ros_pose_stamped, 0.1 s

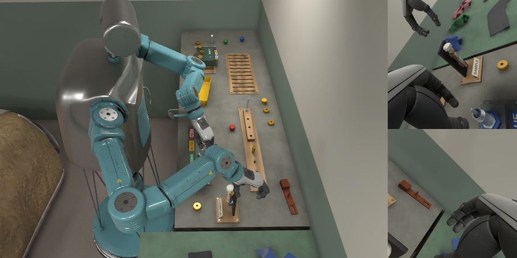R 509 -360 203, -1 0 -100, 100 0 -1, 51, tips 15 15 125, 24 83 126, 6 80 125. L 376 -110 141, 3 -3 -100, -64 76 -4, 12, tips 15 -27 125, 16 -64 126, 7 -44 64. Base. Camera 339 -998 1139, 0 71 -71, 100 -1 -1
right_pose: {position: {x: 0.5091, y: -0.3600, z: 0.2026}, orientation: {x: -0.707, y: -0.708, z: 0.001, w: 0.003}}
right_gripper: {position: 0.0511}
right_thumb: {thumb_x: 0.0150, thumb_y: 0.0153, thumb_z: 0.1247}
right_index: {index_x: 0.0235, index_y: 0.0827, index_z: 0.1258}
right_middle: {middle_x: 0.0064, middle_y: 0.0802, middle_z: 0.1255}
left_pose: {position: {x: 0.3756, y: -0.1096, z: 0.1414}, orientation: {x: -0.342, y: 0.939, z: -0.019, w: 0.011}}
left_gripper: {position: 0.0121}
left_thumb: {thumb_x: 0.0154, thumb_y: -0.0272, thumb_z: 0.1248}
left_index: {index_x: 0.0157, index_y: -0.0645, index_z: 0.1257}
left_middle: {middle_x: 0.0067, middle_y: -0.0441, middle_z: 0.0643}
base: {forward: 0.0000, left: 0.0000, turn_left: 0.000}

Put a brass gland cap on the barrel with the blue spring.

right_pose: {position: {x: 0.5090, y: -0.3596, z: 0.2023}, orientation: {x: -0.707, y: -0.708, z: 0.001, w: 0.003}}
right_gripper: {position: 0.0342}
right_thumb: {thumb_x: 0.0150, thumb_y: 0.0237, thumb_z: 0.1246}
right_index: {index_x: 0.0236, index_y: 0.0712, index_z: 0.1258}
right_middle: {middle_x: 0.0064, middle_y: 0.0718, middle_z: 0.1254}
left_pose: {position: {x: 0.3884, y: -0.0648, z: 0.1611}, orientation: {x: -0.379, y: 0.925, z: -0.017, w: 0.007}}
left_gripper: {position: 0.0165}
left_thumb: {thumb_x: 0.0149, thumb_y: -0.0242, thumb_z: 0.1248}
left_index: {index_x: 0.0151, index_y: -0.0685, index_z: 0.1257}
left_middle: {middle_x: 0.0067, middle_y: -0.0437, middle_z: 0.0702}
base: {forward: -0.0002, left: 0.0003, turn_left: 0.000}
